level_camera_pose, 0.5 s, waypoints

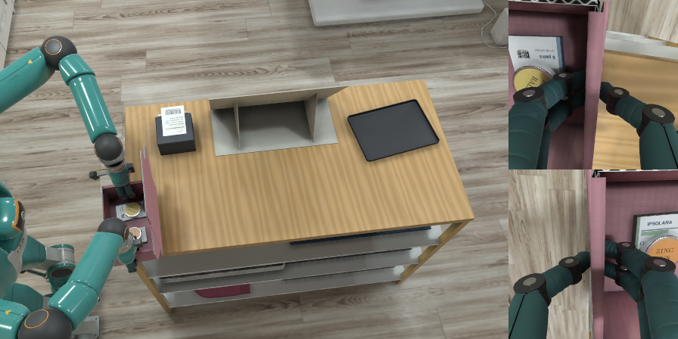R -331 1315 414, -1 100 4, -21 -4 98, 4, tips 0 -9 144, 12 12 146, -12 12 146. L -375 1317 633, 0 100 -4, -20 4 98, 4, tips 0 11 145, 12 -10 146, -12 -10 146. Base. Camera 2203, 1 88 47, 100 -1 0
R417829354499600504479496598004t500500500i500500500m500500500 L406829408500600496480504598004t500500500i500500500m500500500 B500500500

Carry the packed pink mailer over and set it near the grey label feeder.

R417829353499600504479496598000t500519490i500482491m500483492 L406829408501600496480504598000t500479489i500518492m500518491 B492563449
